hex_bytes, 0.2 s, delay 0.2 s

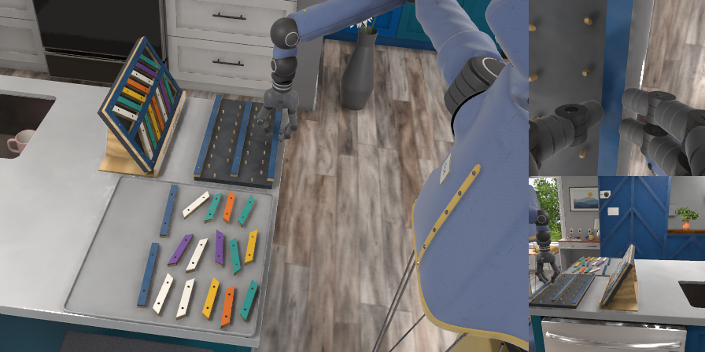R 119 1170 1491, 0 100 1, 100 0 -7, 14, tips 0 -24 176, 15 13 177, -15 13 178. Base. Camera 2149, 4 67 74, 100 -6 0

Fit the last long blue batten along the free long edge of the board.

8097FF824800800800FFF800800800800800800800800800800800800
